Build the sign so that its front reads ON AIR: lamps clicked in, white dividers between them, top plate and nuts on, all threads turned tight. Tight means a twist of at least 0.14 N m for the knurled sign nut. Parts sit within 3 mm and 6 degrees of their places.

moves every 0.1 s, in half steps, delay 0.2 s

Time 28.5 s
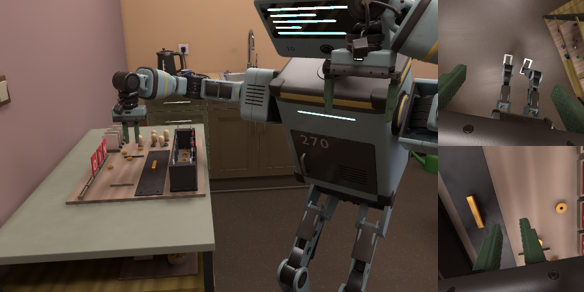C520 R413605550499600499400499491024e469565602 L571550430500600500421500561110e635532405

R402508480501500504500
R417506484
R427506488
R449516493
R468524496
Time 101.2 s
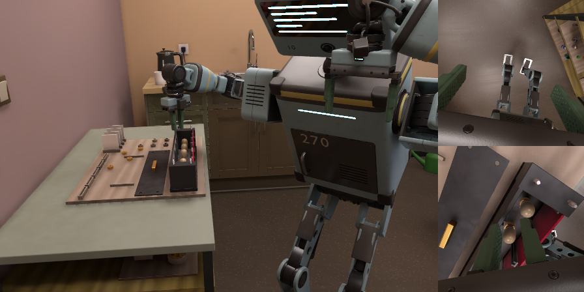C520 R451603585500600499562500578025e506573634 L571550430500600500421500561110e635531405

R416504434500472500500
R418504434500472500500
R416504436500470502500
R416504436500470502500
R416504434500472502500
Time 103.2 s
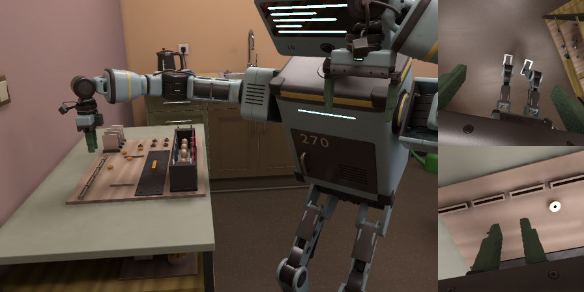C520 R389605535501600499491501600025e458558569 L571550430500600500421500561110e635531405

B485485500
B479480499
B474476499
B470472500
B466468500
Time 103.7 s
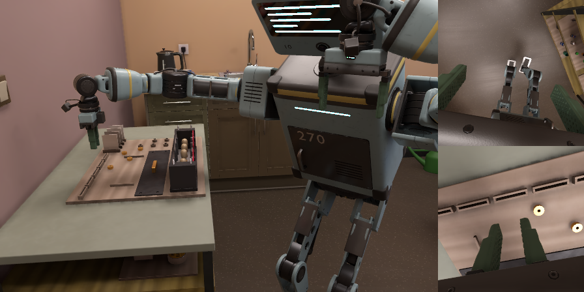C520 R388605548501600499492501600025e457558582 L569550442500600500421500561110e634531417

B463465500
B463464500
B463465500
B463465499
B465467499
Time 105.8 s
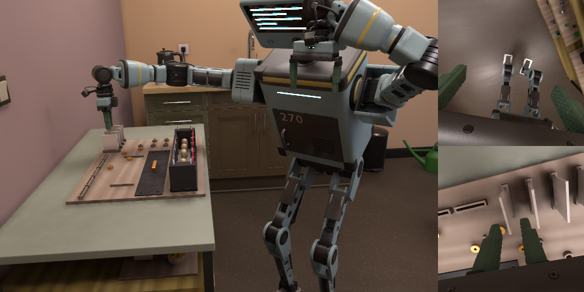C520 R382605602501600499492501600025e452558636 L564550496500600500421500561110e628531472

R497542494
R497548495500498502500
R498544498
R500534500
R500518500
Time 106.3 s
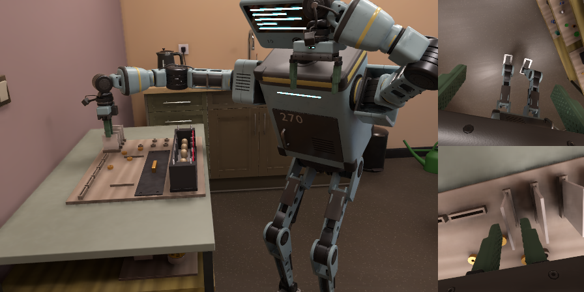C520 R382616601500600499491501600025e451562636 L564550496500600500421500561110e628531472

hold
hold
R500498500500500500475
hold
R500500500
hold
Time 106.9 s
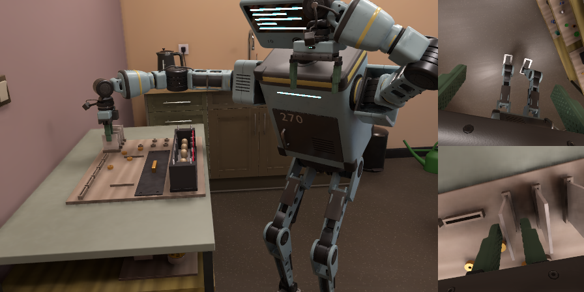C520 R382619601500600499491501600011e451563636 L564550496500600500421500561110e628531472

R500498500
R500482500
R505464497
R521448483
R541444465
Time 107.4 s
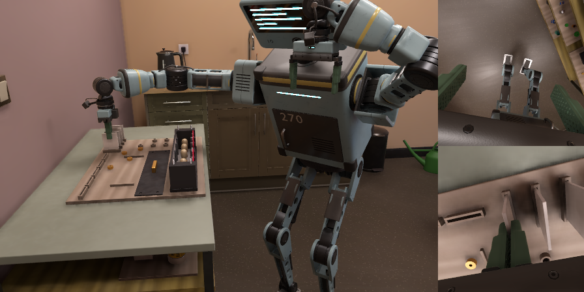C520 R382615601500600499491501600003e451561636 L564550496500600500421500561110e628531472

R562454448
R575470438
R580478433
R582480431500500498500
R582480431
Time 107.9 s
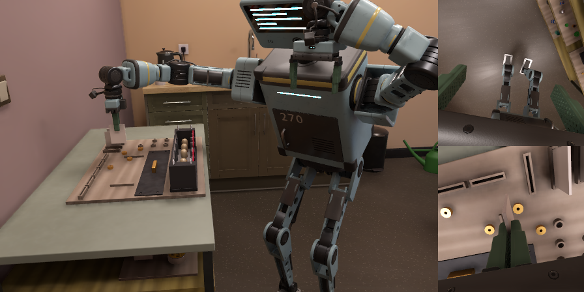C520 R398604587499600499491501600003e453557643 L564550496500600500421500561110e628531472

R582478431
R582478433
R582476433
R582478431
R580478431e497488463
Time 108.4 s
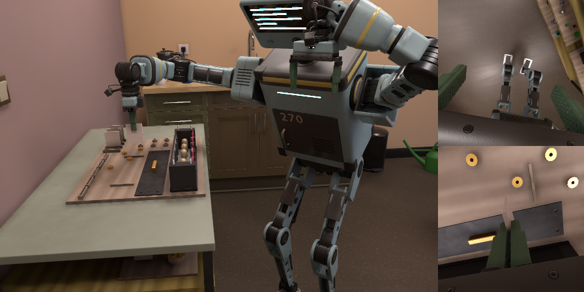C520 R421598569500600500491500600003e453553640 L564550496500600500421500561110e628531472

R580478433
R580480433
R582480431
R582486431e502484440
R580490433
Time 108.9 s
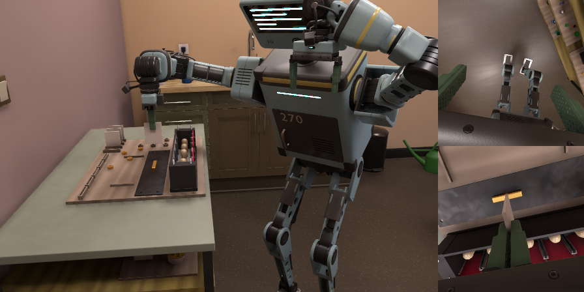C520 R443592551500600500491500600003e453548627 L564550496500600500421500561110e628531472

R582496433
R575500438
R564504446e510494443
R542512463
R519522482
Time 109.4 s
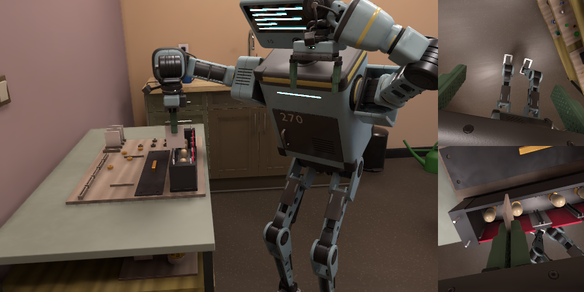C520 R464591534500600500491500600003e455544610 L564550496500600500421500561110e628531472

R505516495
hold
R500500500
hold
hold
hold
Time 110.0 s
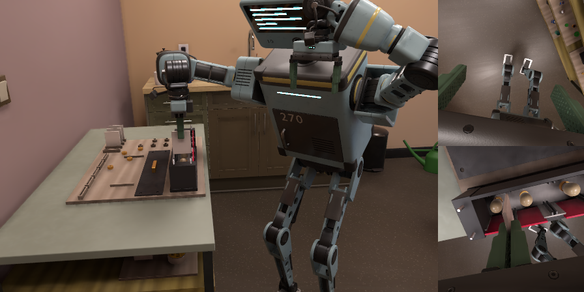C520 R467594531500600500491500600003e455545608 L564550496500600500421500561110e628531472

R500502502
R498506502
R498512500
R498518500
R500520500
R500522500
R500528500
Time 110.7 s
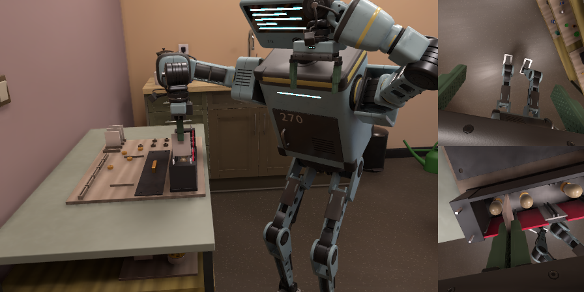C520 R466597531500600500491500600003e455546608 L564550496500600500421500561110e628531472

R500538500
R500546500
R500550500e494528499
R500546500
R500540500
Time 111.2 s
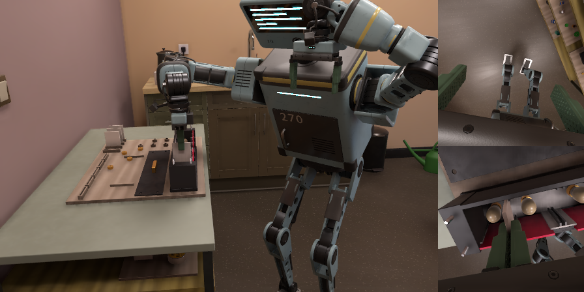C520 R466607531500600500491500600003e454551608 L564550496500600500421500561110e628531472

R500530500
R500522500
R500512500
hold
hold
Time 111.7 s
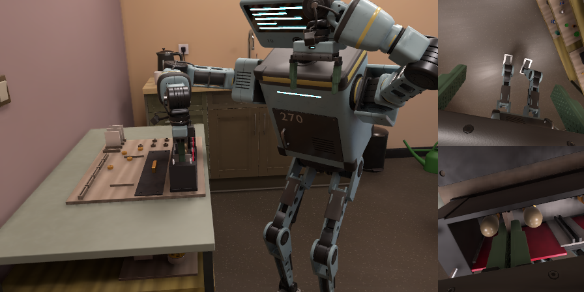C520 R466615531500600500491500600003e453554608 L564550496500600500421500561110e628531472

R500502500500500500510
R500502500500500500509
R500502500
hold
R500496500
R500482500
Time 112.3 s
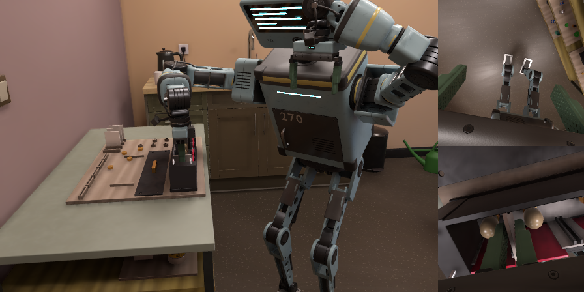C520 R466616531500600500491500600012e453554608 L564550496500600500421500561110e628531472

R498464502
R491444509
R479436521500500498513
R455456544e494494546
R433486563e489514563
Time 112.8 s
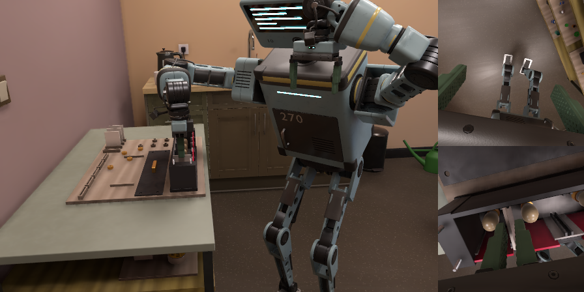C520 R465607533500600500491500600012e453549611 L564550496500600500421500561110e628531472

R423502572
R423502574
R425502572
R425504572
R425504572e502520557
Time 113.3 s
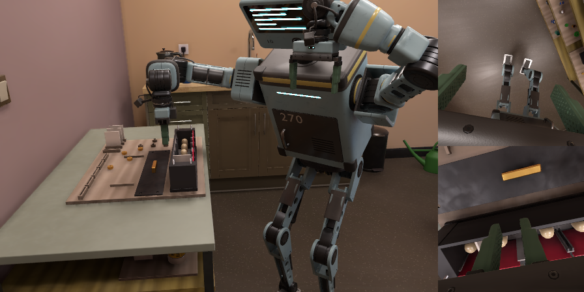C520 R447603550501600500491500600025e452552629 L564550496500600500421500561110e628531472

R423504574
R423504572
R425502572
R425504572
R423506572
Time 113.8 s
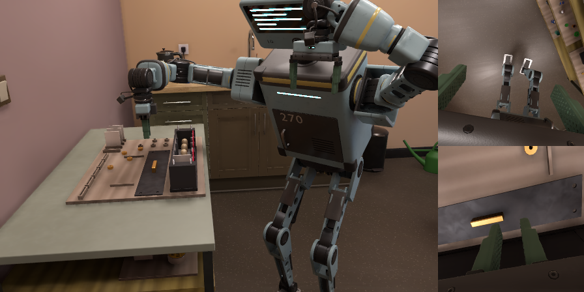C520 R426604570501600499491501600025e453556643 L564550496500600500421500561110e628531472

R425504572
R425504572
R425504570
R423504572e498512502
R423504574e499506494
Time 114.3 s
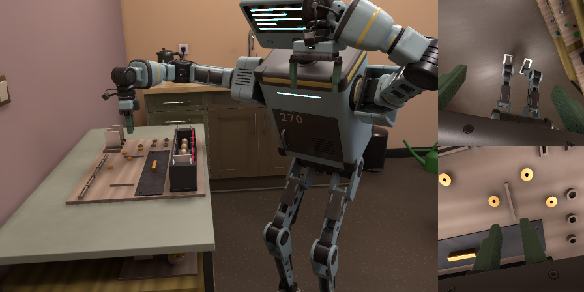C520 R405605589501600499491501600025e454557649 L564550496500600500421500561110e628531472

R427506573e498500488
R428502567e494500473
R437506560
R456514540
R477520521
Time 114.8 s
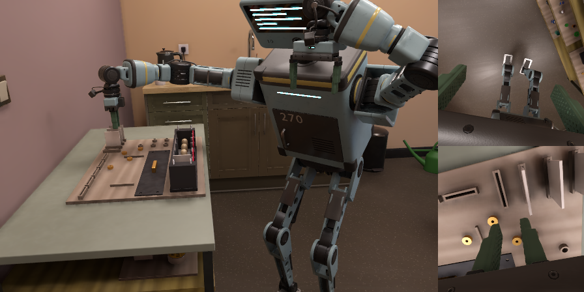C520 R385606608501600499491501600025e453558643 L564550496500600500421500561110e628532472

R491514505
R498506500
hold
hold
hold
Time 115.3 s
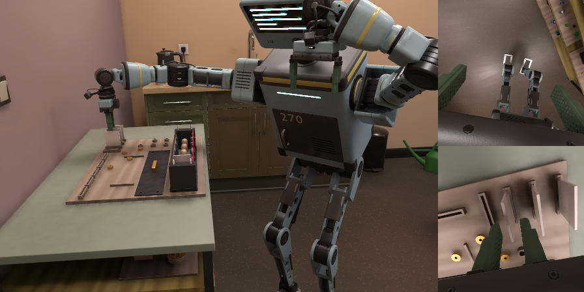C520 R381610613501600499491501600025e452559641 L564550496500600500421500561110e628531472

hold
hold
R500500498
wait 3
R502510500
R502520500500500502500
R500530502
R500534502
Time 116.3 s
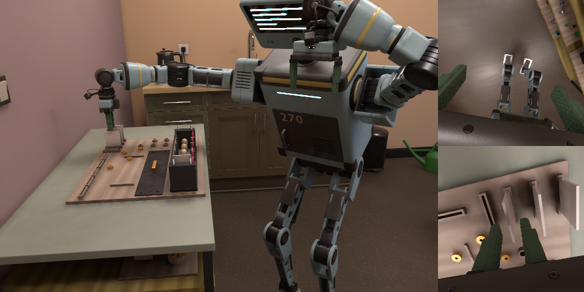C520 R381611612501600499491501600025e452560642 L564550496500600500421500561110e628531472

R500530500
R500522500
R500512500
hold
hold
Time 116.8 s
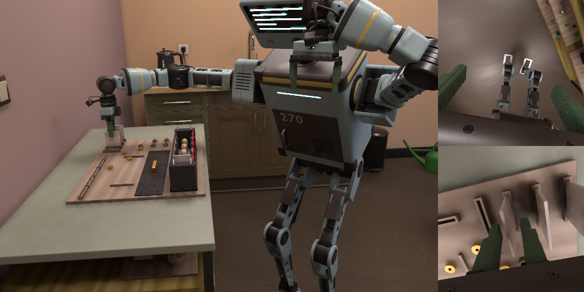C520 R381618613500600499491501600025e452562643 L564550496500600500421500561110e628531472

R500500500500500500475
hold
hold
hold
R500490498
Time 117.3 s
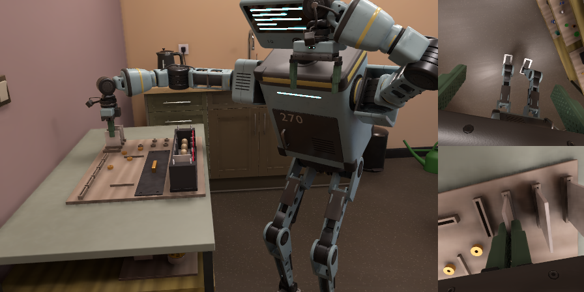C520 R381619613500600499491501600003e452562643 L564550496500600500421500561110e628531472

R500474498
R509456491
R527446480
R549448465
R568462451
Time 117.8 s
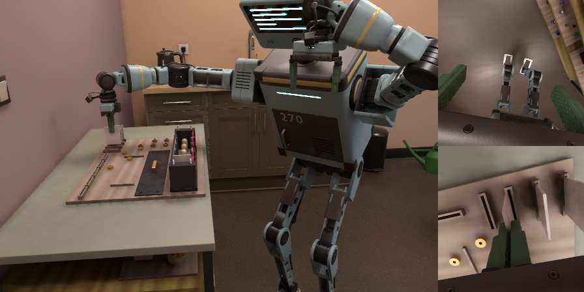C520 R383610610500600499491501600003e453559645 L564550496500600500421500561110e628531472

R577474442
R581480439
R584478437
R581478439e501502506
R581478439
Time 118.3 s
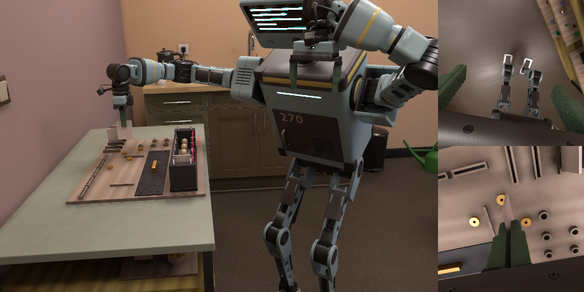C520 R404602595499600500491500600003e456557653 L564550496500600500421500561110e628531472

R582480437500502498500
R584478437
R584478437
R582478437
R579480438e493486467
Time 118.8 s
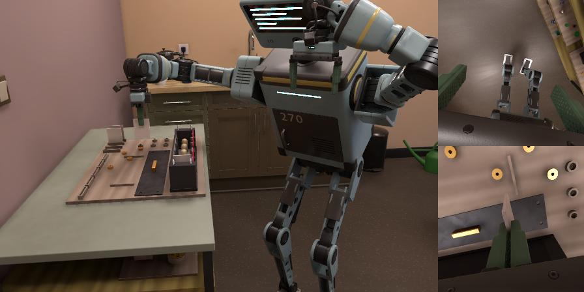C520 R426596579499600500492500600003e455555650 L564550496500600500421500561110e628531472

R581480439e492486458
R581484439e493482452
R584488437e495480453
R584492437e496480445
R579498440
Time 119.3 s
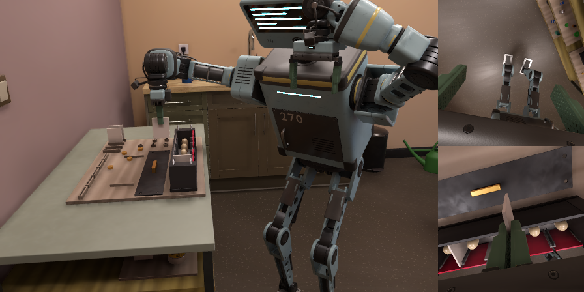C520 R448591562500600500492500600003e453550638 L564550496500600500421500561110e628531472

R570500447
R550508461
R527520478
R511522491
hold
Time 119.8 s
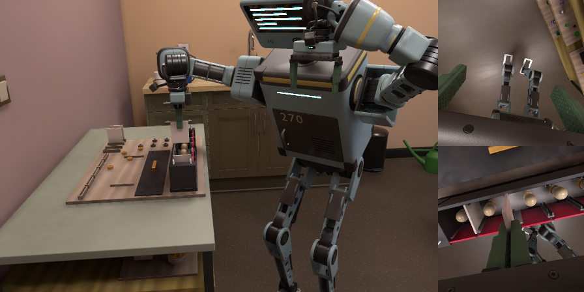C520 R465593550500600501492499600003e453546626 L564550496500600500421500561110e628531472

hold
hold
R500502500
R500506502498498500500
R500512502
R500516502
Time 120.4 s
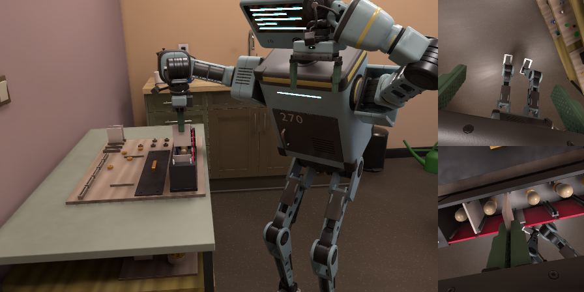C520 R465595550500600500491500600003e453547627 L564550496500600500421500561110e628531472

R500518500
R500520498e497516495
R500530500
R500538500
R500546500
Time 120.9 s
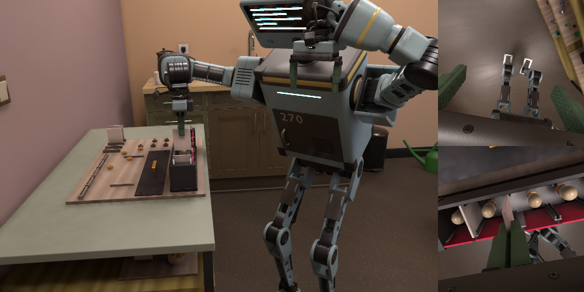C520 R465599550500600500491500600003e452550627 L564550496500600500421500561110e628531472

R500550500
R500548500
R500540500
R500530500
R500522500
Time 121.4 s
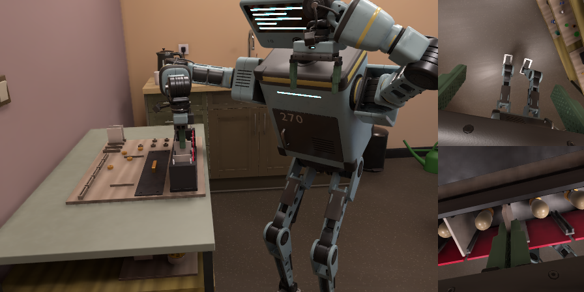C520 R465612550500600500491500600003e451554627 L564550496500600500421500561110e628531472

R500510500
hold
hold
R500502500502500500510
R500502500502500500509
hold
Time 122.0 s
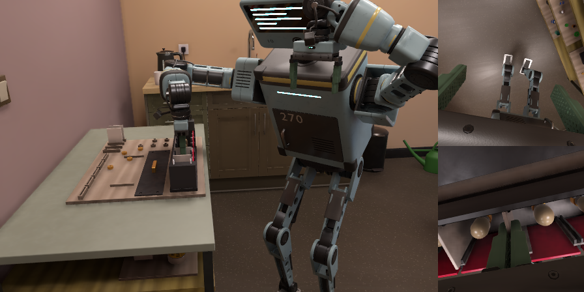C520 R465616550500600499491501600003e451554627 L564550496500600500421500561110e628531472

hold
R500490500
R500472500
R493450505e502488512
R482436516e503486523
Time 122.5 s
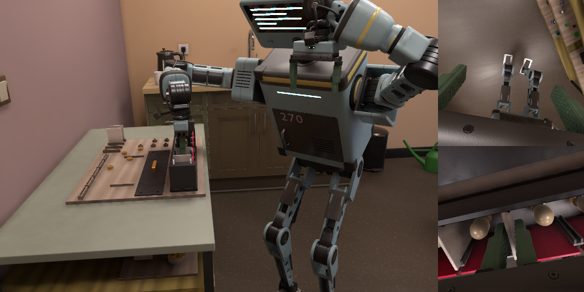C520 R465614550500600500491500600012e451553627 L564550496500600500421500561110e628531472

R461446535500500498513e503496539
R436472556
R421500572
R415502573
R417502571
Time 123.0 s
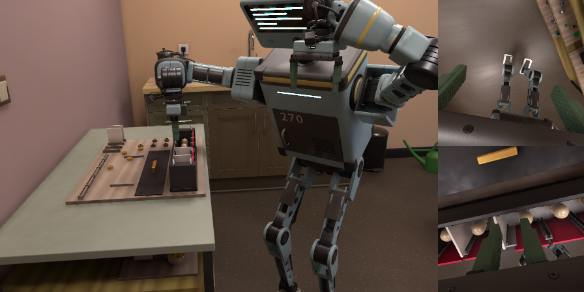C520 R454603560501600500491500600025e453553639 L564550496500600500421500561110e628531472

R419502571
R419504571e511520548
R417506571e511522540
R417506573
R417504573
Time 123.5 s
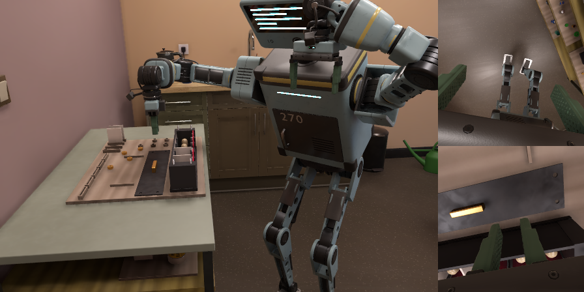C520 R432603579501600500491500600025e456558653 L564550496500600500421500561110e628531472

R417502571
R419504571
R417506573
R417506571
R418504569500500502500
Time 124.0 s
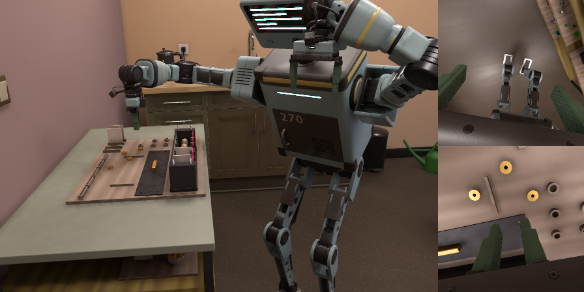C520 R409605599501600499491501600025e458560658 L564550496500600500421500561110e628531472

R417504571
R420504569e486500470
R422504564
R438510552
R461518531
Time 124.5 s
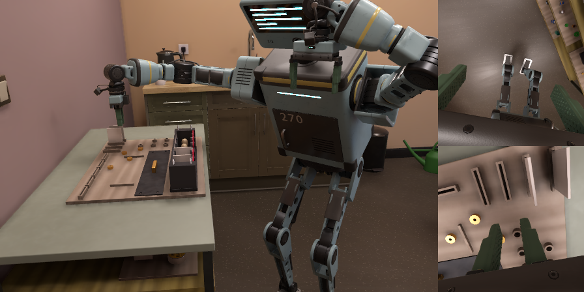C520 R387606618501600498491502600025e455559651 L564550496500600500421500561110e628531472

R482520512
hold
hold
hold
R500500500
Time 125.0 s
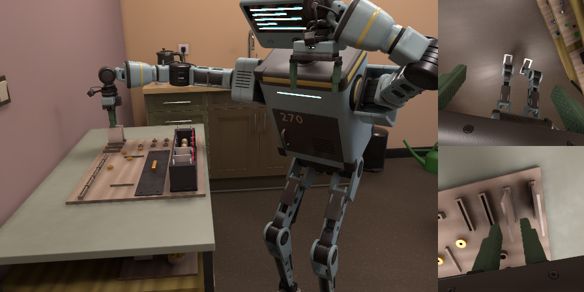C520 R380609624501600499491501600025e453559646 L564550496500600500421500561110e628531472

R500506500
R500516500
R500526500
R498532498
R500532498
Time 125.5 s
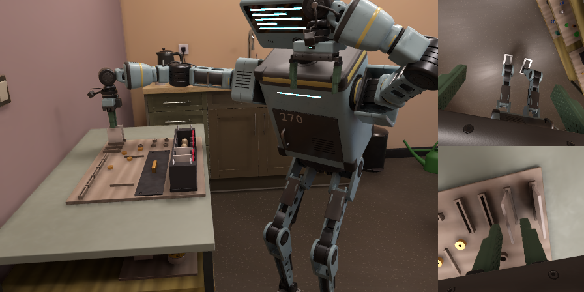C520 R379613624500600499491501600025e453560647 L564550496500600500421500561110e628531472

R500528500
R500518502
hold
hold
R500500498500500500475
